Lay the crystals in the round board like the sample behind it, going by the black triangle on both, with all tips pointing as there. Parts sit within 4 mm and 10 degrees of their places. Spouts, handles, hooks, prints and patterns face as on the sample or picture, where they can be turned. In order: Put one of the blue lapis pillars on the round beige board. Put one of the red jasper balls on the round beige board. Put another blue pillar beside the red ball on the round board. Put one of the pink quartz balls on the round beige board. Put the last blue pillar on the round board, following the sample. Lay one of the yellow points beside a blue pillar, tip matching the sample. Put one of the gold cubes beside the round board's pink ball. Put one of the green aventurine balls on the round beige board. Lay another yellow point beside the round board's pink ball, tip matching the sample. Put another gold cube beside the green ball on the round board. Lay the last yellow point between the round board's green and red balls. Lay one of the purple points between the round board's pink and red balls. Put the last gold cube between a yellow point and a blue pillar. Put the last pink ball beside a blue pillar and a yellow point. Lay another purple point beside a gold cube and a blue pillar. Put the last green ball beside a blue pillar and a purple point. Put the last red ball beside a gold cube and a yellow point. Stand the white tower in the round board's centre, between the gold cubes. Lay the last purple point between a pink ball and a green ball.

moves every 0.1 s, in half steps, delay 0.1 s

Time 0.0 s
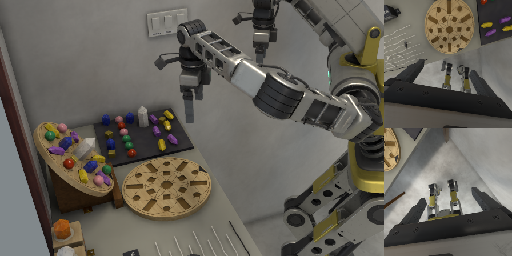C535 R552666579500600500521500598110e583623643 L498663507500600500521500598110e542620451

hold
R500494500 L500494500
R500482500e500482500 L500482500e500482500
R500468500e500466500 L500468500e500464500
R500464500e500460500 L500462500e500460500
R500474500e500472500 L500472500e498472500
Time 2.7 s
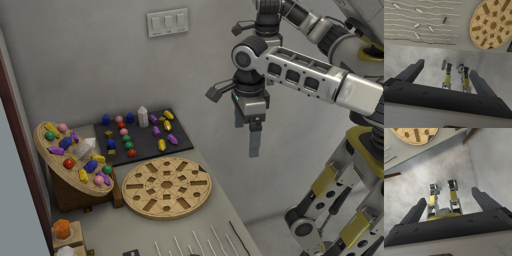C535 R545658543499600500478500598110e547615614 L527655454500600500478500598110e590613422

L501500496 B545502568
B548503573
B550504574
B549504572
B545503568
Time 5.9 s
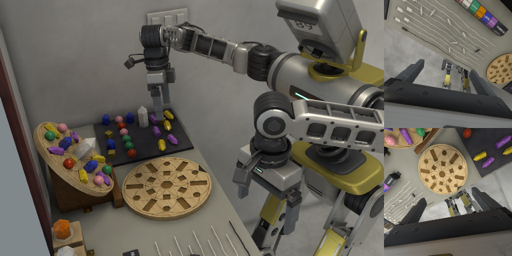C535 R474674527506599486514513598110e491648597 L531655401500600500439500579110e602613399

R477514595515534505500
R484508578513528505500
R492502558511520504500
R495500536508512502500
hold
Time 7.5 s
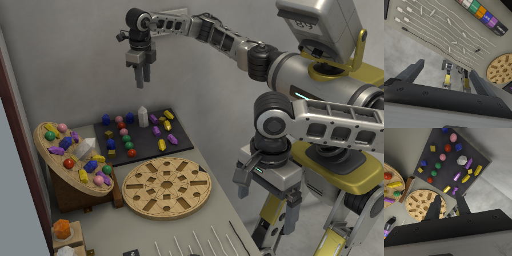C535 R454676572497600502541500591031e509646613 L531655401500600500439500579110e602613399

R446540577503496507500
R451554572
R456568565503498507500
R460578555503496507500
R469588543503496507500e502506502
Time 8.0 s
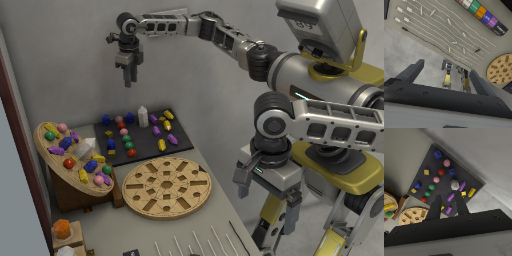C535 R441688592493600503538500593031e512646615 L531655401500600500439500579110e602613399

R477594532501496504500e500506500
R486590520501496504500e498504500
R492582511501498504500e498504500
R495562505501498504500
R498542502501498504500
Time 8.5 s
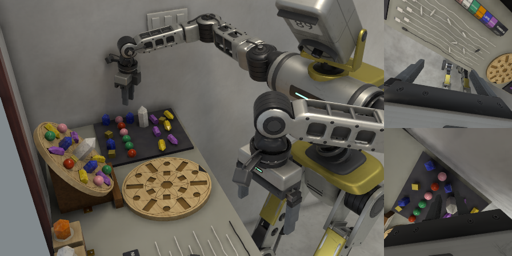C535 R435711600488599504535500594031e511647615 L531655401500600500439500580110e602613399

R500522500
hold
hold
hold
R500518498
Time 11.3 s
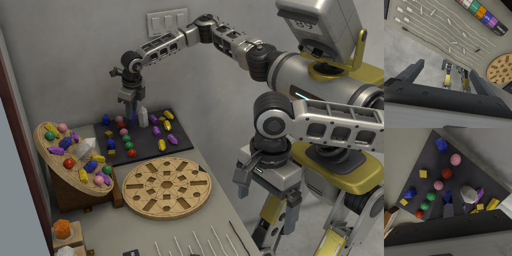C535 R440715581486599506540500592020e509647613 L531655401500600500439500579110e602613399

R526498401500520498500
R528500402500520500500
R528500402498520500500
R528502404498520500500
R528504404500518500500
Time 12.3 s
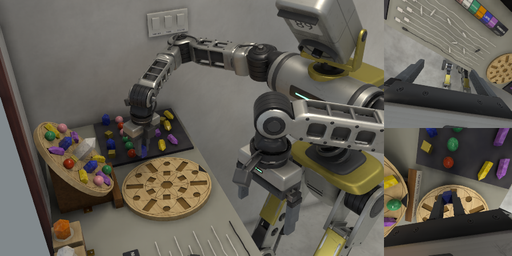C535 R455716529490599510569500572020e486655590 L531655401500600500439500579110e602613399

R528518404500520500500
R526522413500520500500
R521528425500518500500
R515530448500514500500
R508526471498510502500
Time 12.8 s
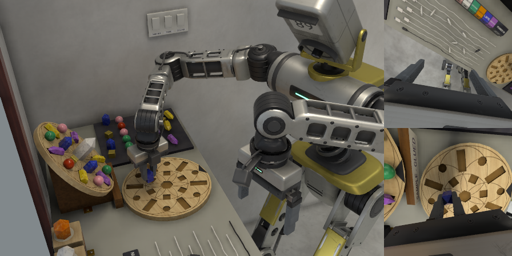C535 R462721505492599512581499559020e478662569 L531655401500600500439500579110e602613399

R504516491498506502500
hold
R500500500
hold
hold
R498504500
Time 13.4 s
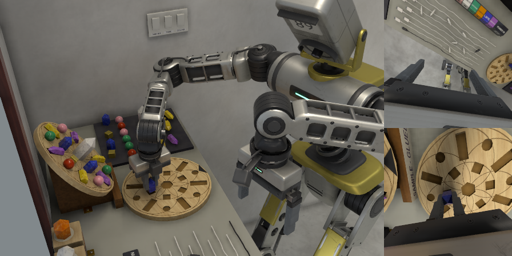C535 R463725501492599512584500554020e478664566 L531655401500600500439500579110e602613399

R498510498
R500514498
R500512500
R500508502
R500506500
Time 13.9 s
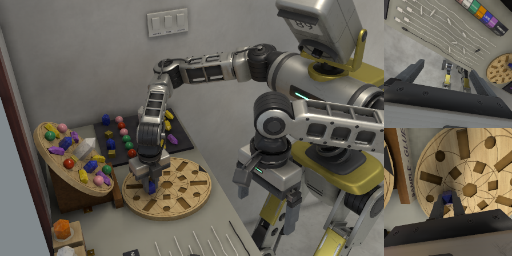C535 R463727501492599512584500554020e478665566 L531655401500600500439500579110e602613399

hold
hold
hold
R500500500500500500510
R500500500500500500509
hold
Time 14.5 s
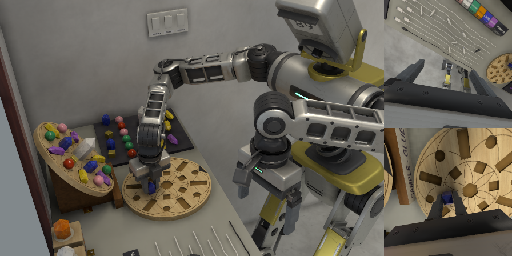C535 R463728501492599512584500554030e478665566 L531655401500600500439500579110e602613399

hold
R500490500
R500470502
R493454517
R483448543500500498500
R472454568498500498511
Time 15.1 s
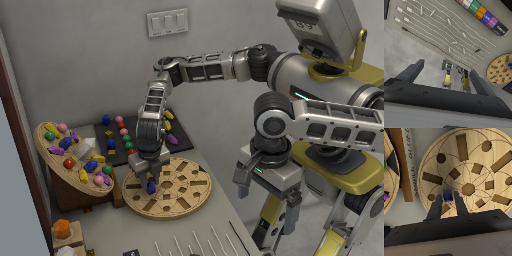C535 R462722502492599512584500554029e478663567 L531655401500600500439500579110e602613399

R466464585496500497500
R465474593496500497500
R462482594496500497500
R462488594
R462490596498500498500
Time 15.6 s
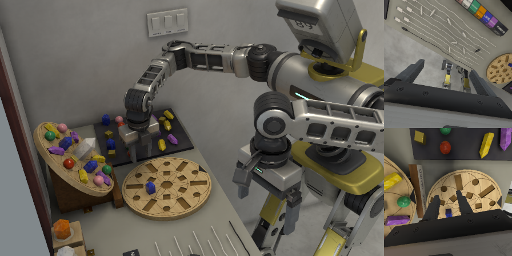C535 R454713524494599509584500555040e484657586 L531655401500600500439500579110e602613399

R462494596496500497500
R464496597496500497500
R462498596496500499500
R462500596496502499500
R462504596498502498500
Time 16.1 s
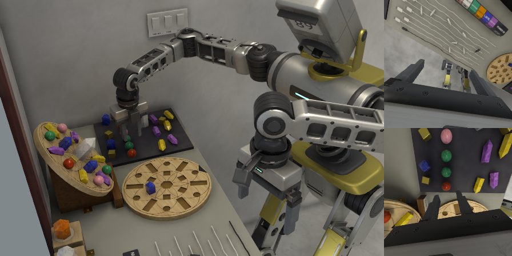C535 R444712550496600506584500555040e494653601 L531655401500600500439500579110e602613399

R462508596498500498500
R462510596496500497500
R464512595
R466518589498500500500
R469524582496498499500
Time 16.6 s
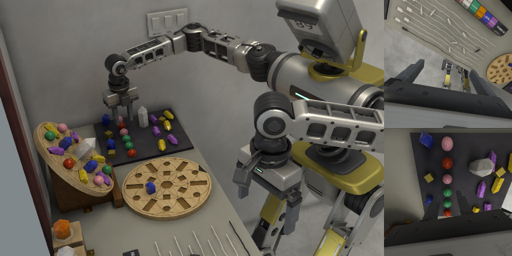C535 R433714578499600503584500554040e499651606 L531655401500600500439500579110e602613399

R475528562
R484528538498500500500
R493522517
hold
R500502500
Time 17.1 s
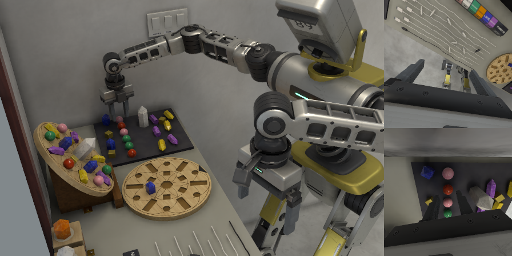C535 R428721590500600500584500554040e498652605 L531655401500600500439500579110e602613399

R500500500
hold
R500510500
R500526502
R500538502
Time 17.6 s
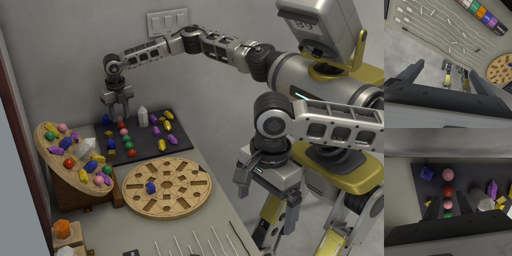C535 R428722590499600500584500554040e498652605 L531655401500600500439500579110e602613399

R500538500
R500532498
R500522500
R500512502
hold
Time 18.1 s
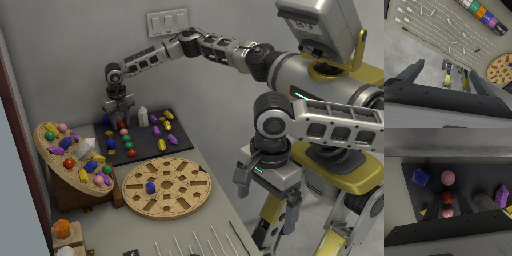C535 R428731590499600500584500554040e496654603 L531655401500600500439500579110e602613399

hold
R500500498500500498460
hold
R500500500500500500500
hold
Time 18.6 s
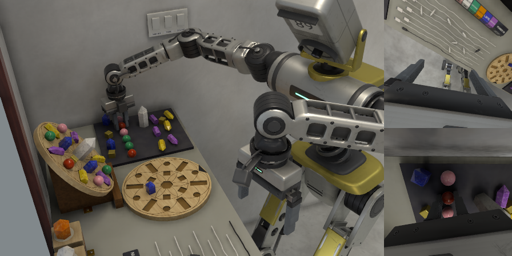C535 R428731590500600500584500554027e496654603 L531655401500600500439500579110e602613399

R500500500
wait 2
R500480500
R502458498
R513442486
R525442466
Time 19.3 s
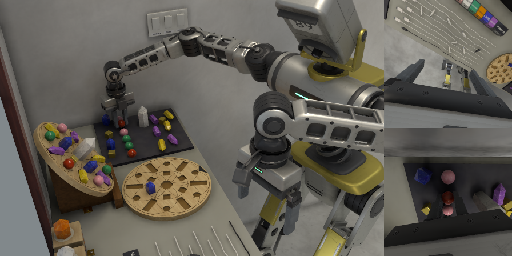C535 R429725590500600501584500554027e498652605 L531655401500600500439500579110e602613399

R544458444
R558476426
R565488419
R568494418
R568498418
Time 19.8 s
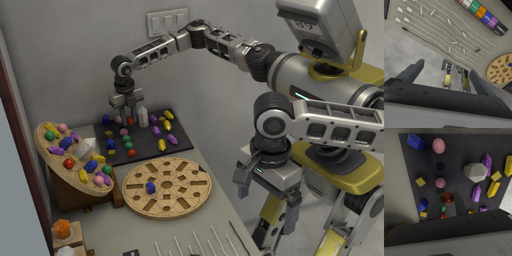C535 R441717575499600501584500554027e503649609 L531655401500600500439500579110e602613399

R568502416
R568506416
R566510417
R566512417
R563516419
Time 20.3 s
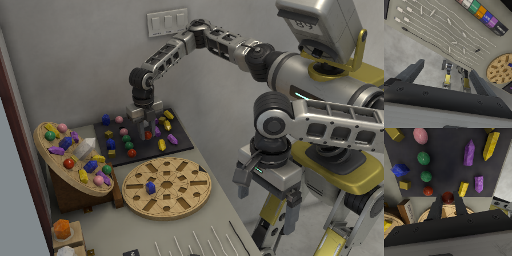C535 R459718553500600501584500554027e502649608 L531655401500600500439500579110e602613399

R557524428
R551530439e471514472 Le500500500
R535530458
R517524477
R507518493
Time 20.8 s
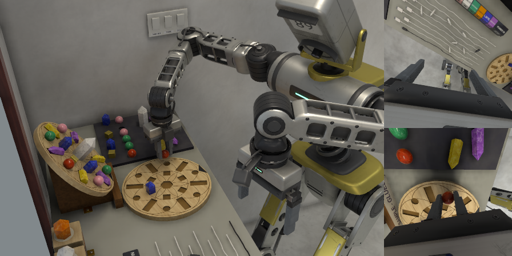C535 R472724535499600500584500554027e495653602 L531655401500600500439500579110e602613399

hold
R500500500
hold
R500500500
R500504500
R498510500
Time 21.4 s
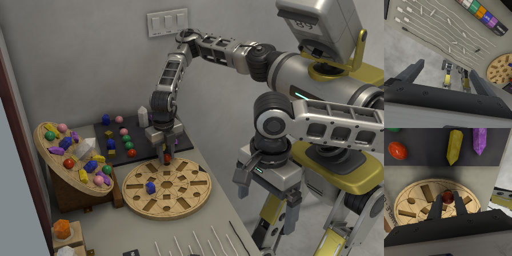C535 R473726534500600500584500554027e494654601 L531655401500600500439500579110e602613399

R500512500
R500512500
R500510500
R500506500500500500510
R500502500
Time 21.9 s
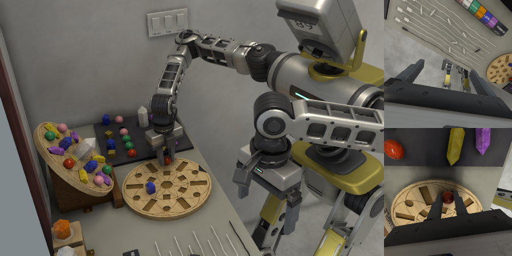C535 R473729534500600500584500554037e494655600 L531655401500600500439500579110e602613399

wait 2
R500498500
R500480500
R495460505
R479448522504506503500
R459448543505512503494
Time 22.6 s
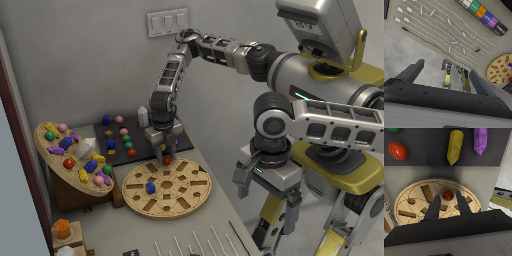C535 R472724535500600501584500554037e495653602 L531655401500600500439500579110e602613399

R443458562507520504500
R432468572511524504500
R429476577513524505500
R429482577513524507500
R427488579511524506500
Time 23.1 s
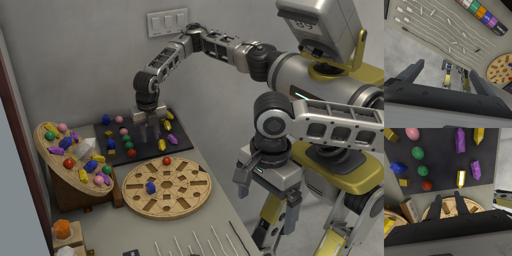C535 R456714553497599510593499537031e499651606 L531655401500600500439500579110e602613399

R427492579511524504500
R427494579514524503500
R427496579514524503500
R427498579514524503500
R427502579514524503500
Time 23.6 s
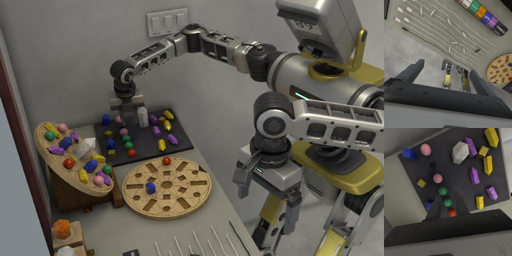C535 R439712572497598520599499517031e497651604 L531655401500600500439500579110e602613399

R427506577514524503500
R426508575514524503500
R431512570514524501500e455510438
R441516559514524501500
R459516543512520500500
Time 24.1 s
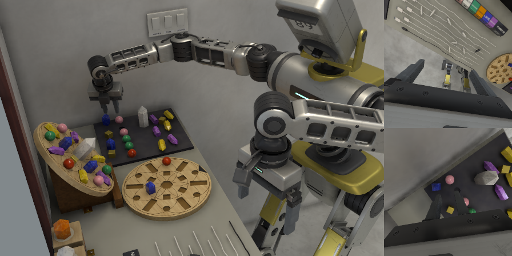C535 R420714592503595532600499494031e488655593 L531655401500600500439500579110e602613399

R476518526508514500500
R486510509506506501500
R494504501
R498500500
hold
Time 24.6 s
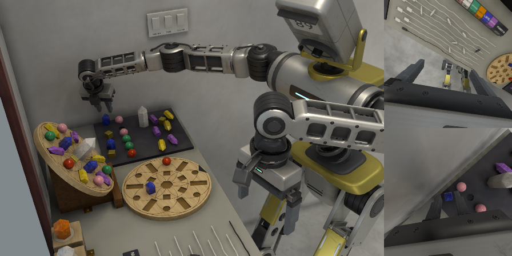C535 R414717599507593537599499483031e481657581 L531655401500600500439500579110e602613399

R500504500498500502500
R498520500487504503500
R496538501481508504500
R496546499485506503500
R498542498
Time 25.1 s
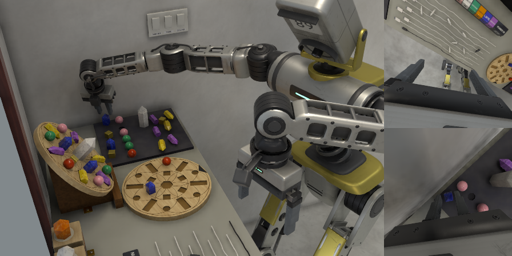C535 R413721599506595530598500480031e481659580 L531655401500600500439500579110e602613399

R500530500
R500520500
hold
R500502500
hold
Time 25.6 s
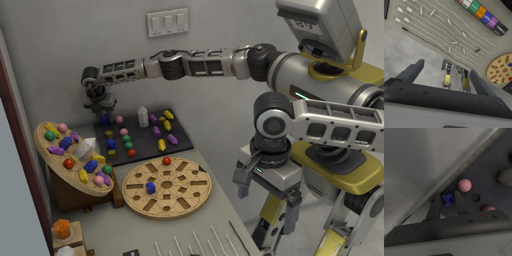C535 R413728599506596527598500479031e481662577 L531655401500600500439500579110e602613399

R500500502500500500469
R500500500
hold
hold
hold
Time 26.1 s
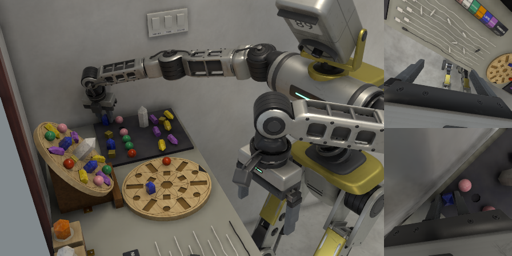C535 R413728599506596527598500479031e481662577 L531655401500600500439500579110e602613399

hold
hold
hold
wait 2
R500480500
R503460496
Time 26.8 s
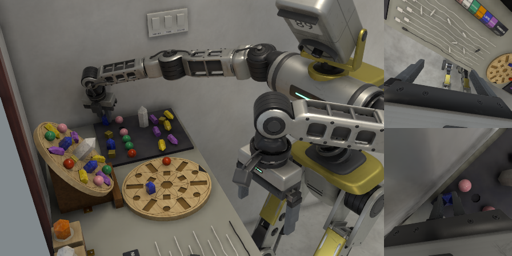C535 R413728599506596527598500479020e481662577 L531655401500600500439500579110e602613399

R514450482
R525452468500498498500
R538454453500496498500
R552460435498494500500
R563468421498492500500
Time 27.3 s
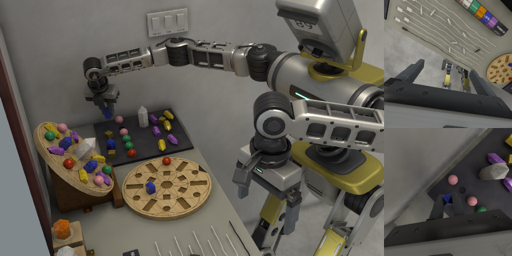C535 R419716591505596528598500482020e486656589 L531655401500600500439500579110e602613399

R568478416500492500500
R571484412500494498500
R571490412498494498500
R571494412498492498500
R569498412498492498500
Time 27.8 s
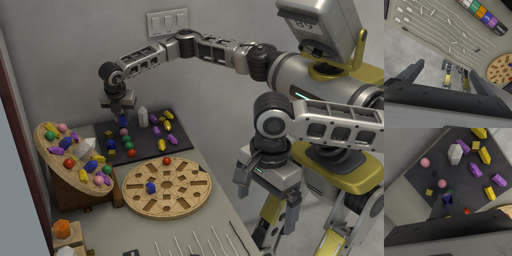C535 R437710569503596528599501488020e492653598 L531655401500600500439500579110e602613399

R569500410498492498500
R569504410500492500500
R571510412500492500500
R571514412500492498500
R568518414498494498500e473510460
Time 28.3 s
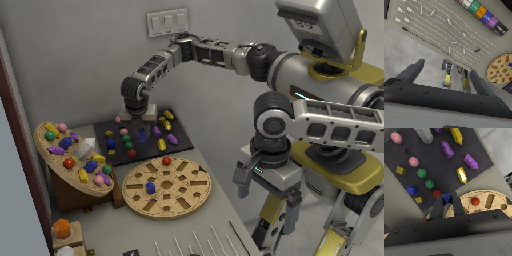C535 R458712543501596529600500497020e488656593 L531655401500600500439500579110e602613399

R566524415498494500500
R563532421500492500500
R554542433500492498500
R538544453498494500500
R522540474498494500500
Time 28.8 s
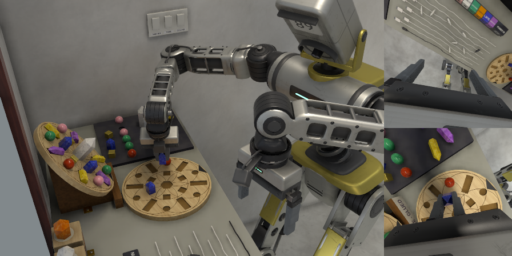C535 R472720525500596528600500503020e482660582 L531655401500600500439500579110e602613399

R509528487
R503512496500498500500
R500502500
hold
hold
R498506502
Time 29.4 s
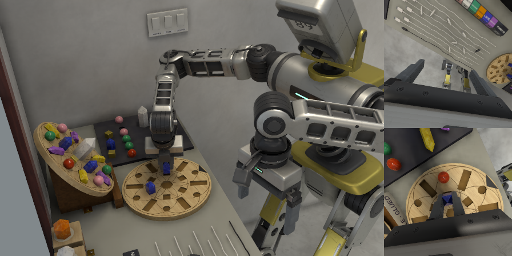C535 R474725523499596528600500505020e481663579 L531655401500600500439500579110e602613399

R498512502
R498514502
R500512500
R500508500
R500506500
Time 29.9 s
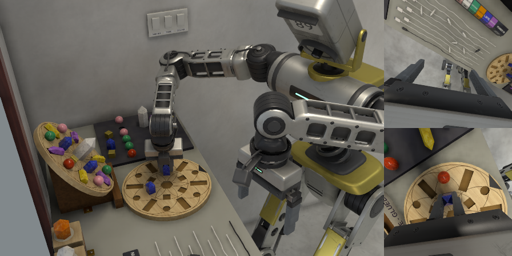C535 R474727523499596528600500505020e482664579 L531655401500600500439500579110e602613399

hold
hold
hold
R500500500500500500510
R500500500500500500509
hold
